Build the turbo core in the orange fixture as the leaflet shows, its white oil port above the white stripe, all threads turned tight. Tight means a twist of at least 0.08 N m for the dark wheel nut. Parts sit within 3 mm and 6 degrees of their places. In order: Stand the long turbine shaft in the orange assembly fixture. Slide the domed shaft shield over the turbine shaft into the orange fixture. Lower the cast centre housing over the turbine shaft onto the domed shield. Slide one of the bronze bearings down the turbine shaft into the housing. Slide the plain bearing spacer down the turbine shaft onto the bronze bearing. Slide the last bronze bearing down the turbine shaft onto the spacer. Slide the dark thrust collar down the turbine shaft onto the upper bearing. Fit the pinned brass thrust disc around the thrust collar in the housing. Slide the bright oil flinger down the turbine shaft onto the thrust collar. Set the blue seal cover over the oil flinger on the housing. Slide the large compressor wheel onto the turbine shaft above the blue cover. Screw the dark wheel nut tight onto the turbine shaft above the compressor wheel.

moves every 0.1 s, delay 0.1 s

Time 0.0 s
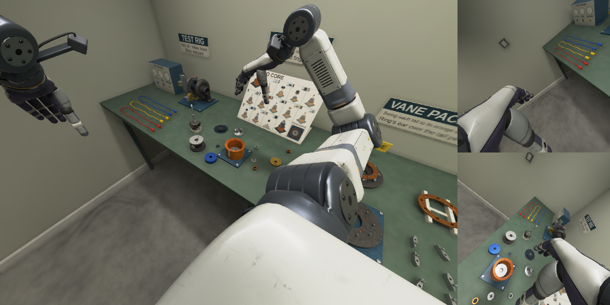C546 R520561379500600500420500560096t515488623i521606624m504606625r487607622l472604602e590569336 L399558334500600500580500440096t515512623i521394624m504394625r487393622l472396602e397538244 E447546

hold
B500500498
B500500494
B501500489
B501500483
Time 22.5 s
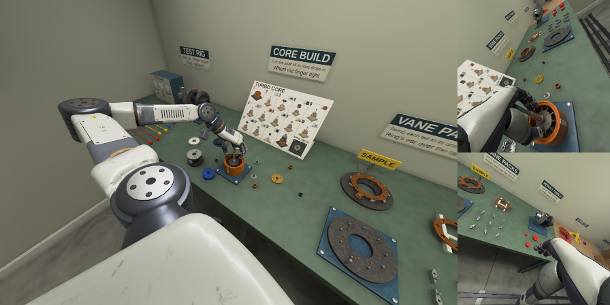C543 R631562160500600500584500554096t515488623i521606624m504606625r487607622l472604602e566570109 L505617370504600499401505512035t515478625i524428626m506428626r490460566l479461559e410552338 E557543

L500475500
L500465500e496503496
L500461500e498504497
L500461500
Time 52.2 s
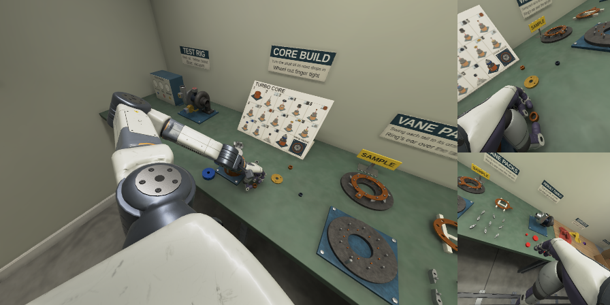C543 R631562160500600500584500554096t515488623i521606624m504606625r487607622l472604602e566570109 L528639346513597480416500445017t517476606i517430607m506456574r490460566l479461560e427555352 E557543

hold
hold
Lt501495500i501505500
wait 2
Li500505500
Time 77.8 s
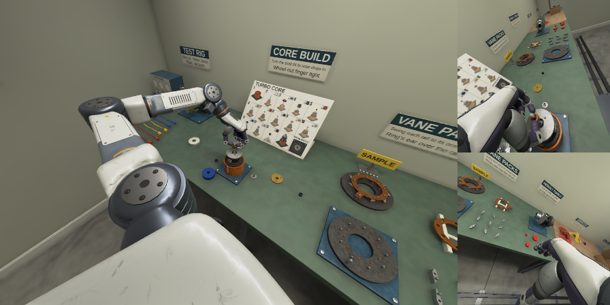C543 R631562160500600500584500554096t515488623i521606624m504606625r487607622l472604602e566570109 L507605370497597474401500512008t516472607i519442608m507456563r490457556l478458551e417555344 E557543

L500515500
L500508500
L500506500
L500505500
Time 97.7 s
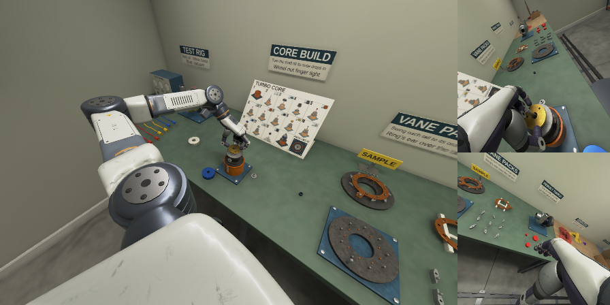C543 R631561160500600500584500554096t515488623i521606624m504606625r487607622l472604602e567569109 L506607370496599485405501533028t517482607i516423608m507455562r490458556l478459551e418554345 E557543

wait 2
L501501500t498489497r500499499
L500502500500500499500
L500502500
L500502501
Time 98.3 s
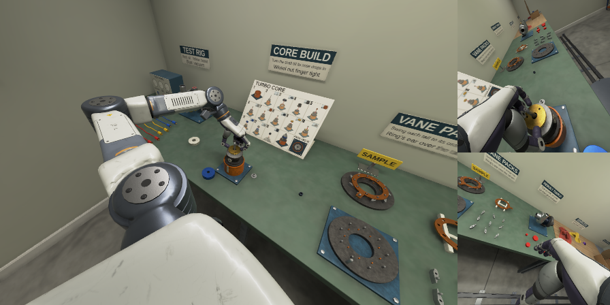C543 R631561160500600500584500554096t515488623i521606624m504606625r487607622l472604602e566569109 L506608370496599485406501533028t515482608i516423608m507455562r490457556l478459551e418554345 E557543

L500503500
L500503500t503489496i502511496
L502504499t503489497i501504500
L503504499t503489497i500503500
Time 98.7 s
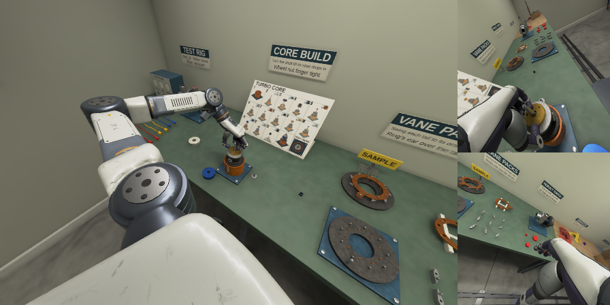C543 R632561160500600500584500554096t515488623i521606624m504606625r487607622l472604602e567569109 L505609371497599485405502532017t515477606i518436604m507455562r490457556l478459551e418554345 E557543

Lt502488498i500504500
hold
L502500500t501490497
Li501505498
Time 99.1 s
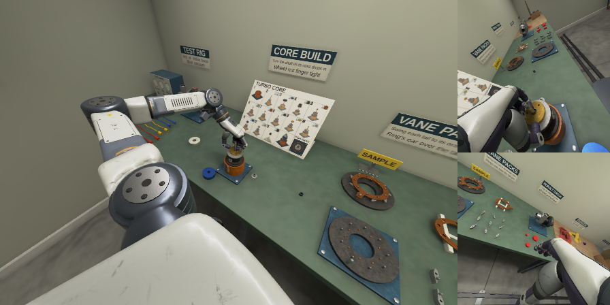C543 R632561160500600500584500554096t515488623i521606624m504606625r487607622l472604602e567569109 L505609371497599485405502532014t517475606i518436605m507455562r490457556l478459551e418554345 E557543

hold
Lt500491496
hold
hold
hold
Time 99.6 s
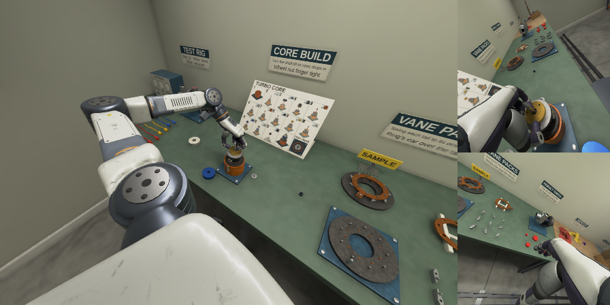C543 R632561160500600500584500554096t515488623i521606624m504606625r487607622l472604602e567569109 L505609372497599485405502533013t517474607i518436606m507455562r490457556l478459551e418554345 E557543

hold
hold
hold
hold
hold
Lt499492496
Li501506497
hold
hold
hold
hold
hold
hold
hold
hold
hold
hold
hold
hold
Lt498492496
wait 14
Lt498492496
Li501507497
hold
hold
hold
hold
hold
hold
hold
hold
Lt498492496
Lt499496498i501503499
Lt501500500i500501500
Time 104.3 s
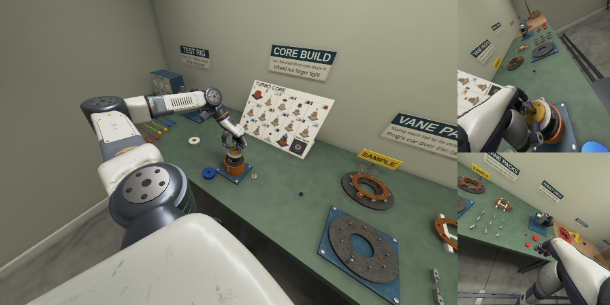C543 R632561160500600500584500554096t515488623i521606624m504606625r487607622l472604602e567569109 L505609372497599485405502532013t516474607i518436606m507455562r490457556l478459551e418554345 E557543

Lt500502500i500498500
Lt499505501i499496500
Lt498509500i498488500m500501503r500501502l500501501
Lt497513505i497485507m500501506r500502506l501503503
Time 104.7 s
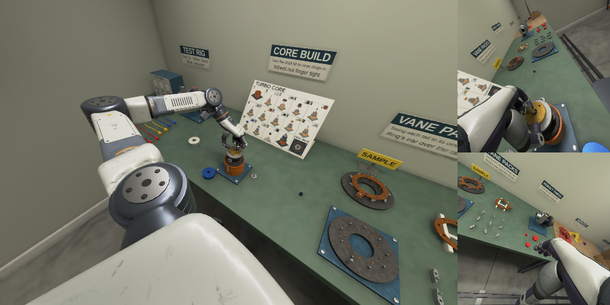C543 R632561160500600500584500554096t515488623i521606624m504606625r487607622l472604602e567569109 L505609371497599485405502533017t517476608i518434606m507455562r490457556l478459551e418554345 E557543

Lt498513504m500500507r500501504l501502505
Lt500506503i499493505m500500506r500503504
Lt500501501m500500505r500501505l500500502
Lm500501504l500499503
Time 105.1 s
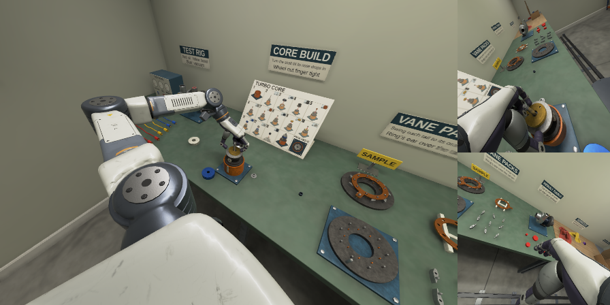C543 R631561160500600500584500554096t515488623i521606624m504606625r487607622l472604602e567569109 L505609371497599485405502533038t514490612i515419613m507456569r490459560l479461555e418554345 E557543

Lt500499500m500501503
Lr500500502l500500503
L499499500r500500501
hold
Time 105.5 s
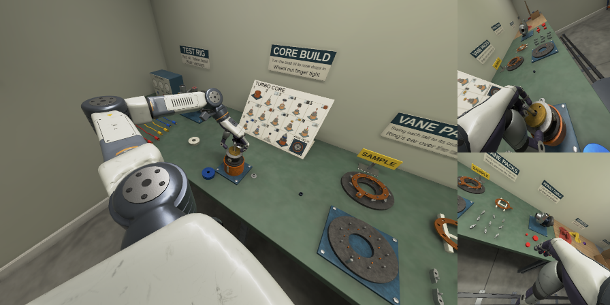C543 R631561160500600500584500554096t515488623i521606624m504606625r487607622l472604602e567569109 L505609371497599485406502533036t515489612i515418613m507457574r490460565l478460558e418554345 E557543

hold
hold
L502501498
L503501497
L503502497
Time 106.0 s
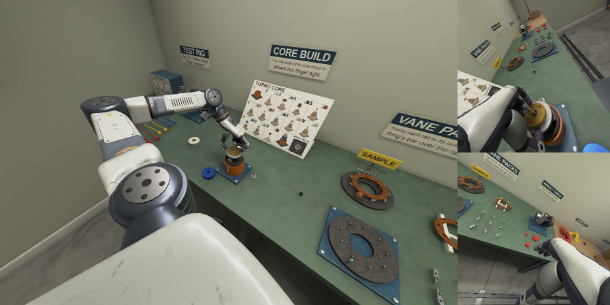C543 R631561160500600500584500554096t515488623i521606624m504606625r487607622l472604602e567569109 L505609371497599485405502533036t515489612i515418613m507457574r490460566l478461559e417554345 E557543

L503503498
L502503499
L500502500
hold
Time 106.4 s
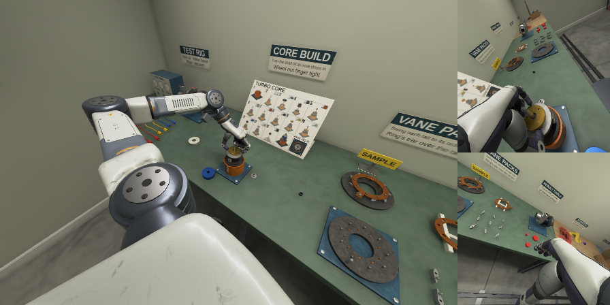C543 R631561160500600500584500554096t515488623i521606624m504606625r487607622l472604602e567569109 L506610370497599485406502533036t515489612i515418613m507457574r490460566l478461559e418554346 E557543

L498501501
L498501501
L498501501
Lt500500501
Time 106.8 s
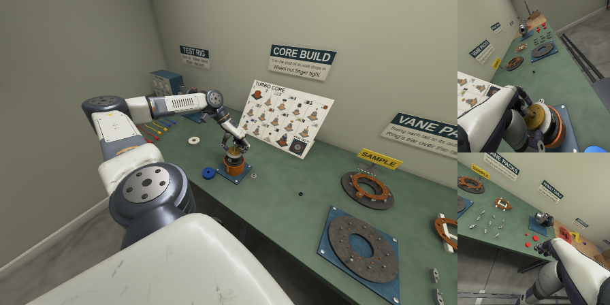C543 R631561160500600500584500554096t515488623i521606624m504606625r487607622l472604602e567569109 L506610370497599485406502533035t515488612i515418613m507457574r490460566l478461559e418554345 E557543

hold
Lt500501501
L501500500
hold
L502499499
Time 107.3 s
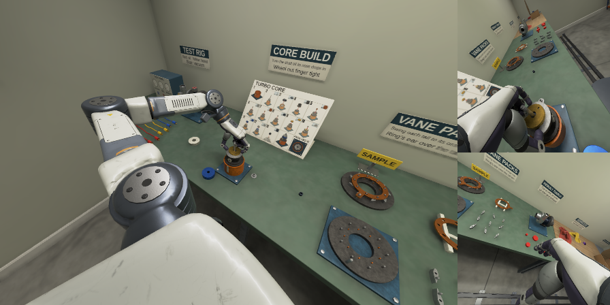C543 R631561160500600500584500554096t515488623i521606624m504606625r487607622l472604602e567569109 L506610370497599485405502533035t515488612i515418613m507457574r490460566l478461559e418554345 E557543

hold
hold
hold
L501496500
L501492501
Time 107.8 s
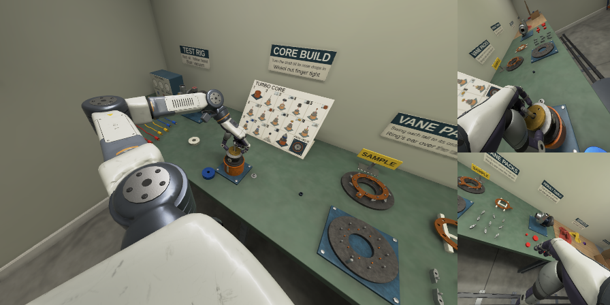C543 R631561160500600500584500554096t515488623i521606624m504606625r487607622l472604602e567569109 L506610370497599485406502533036t515489613i515418613m507457574r490460566l478461559e418554345 E557543

L501490501
L501492500
L501496500
hold
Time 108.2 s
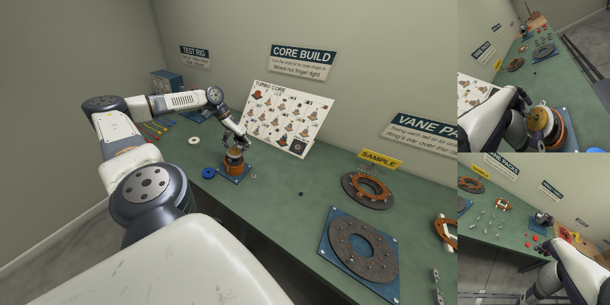C543 R631561160500600500584500554096t515488623i521606624m504606625r487607622l472604602e567569109 L507607370497599485405502533036t515489613i515418613m507457574r490460566l478461559e418554346 E557543

hold
L500500500t502488494i502512495
hold
hold
